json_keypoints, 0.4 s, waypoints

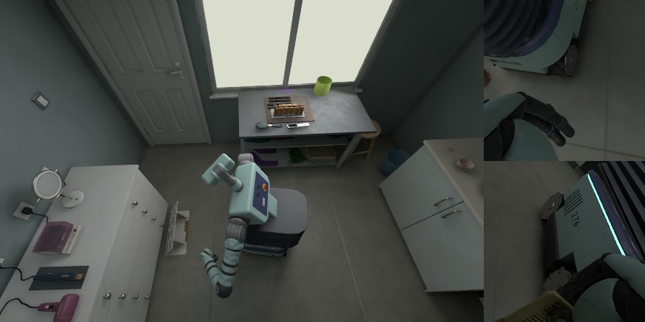R 234 -311 174, 0 11 -99, -81 58 7, 0, tips 12 33 104, 18 44 105, 3 46 105. L 362 343 350, 25 43 -87, 47 73 50, 30, tips 13 -18 104, 18 -60 105, 3 -61 105. Base. Camera 58 531 1996, 10 -56 -82, -99 -12 -4
{"right": {"points": [233.5, -325.1, 293.6, 241.8, -317.2, 173.7, 225.5, -305.6, 175.1], "thumb": [12.0, 33.2, 103.9], "index": [18.0, 43.8, 104.8], "middle": [3.1, 46.2, 105.2]}, "left": {"points": [332.6, 290.8, 453.9, 373.9, 361.2, 362.4, 350.2, 324.6, 337.3], "thumb": [13.1, -17.6, 104.1], "index": [18.2, -60.2, 105.0], "middle": [3.3, -60.8, 105.1]}, "base": [0.0, 0.0, 0.000]}

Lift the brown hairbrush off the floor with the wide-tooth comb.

{"right": {"points": [233.3, -325.8, 298.0, 241.5, -317.9, 178.2, 225.3, -306.3, 179.5], "thumb": [13.6, 41.7, 100.9], "index": [17.1, 36.3, 101.5], "middle": [3.6, 44.1, 104.3]}, "left": {"points": [332.8, 290.8, 454.0, 374.1, 361.3, 362.5, 350.2, 324.4, 337.3], "thumb": [13.2, -17.4, 104.1], "index": [18.2, -60.1, 105.0], "middle": [3.3, -61.0, 104.9]}, "base": [-0.1, -0.1, 0.000]}
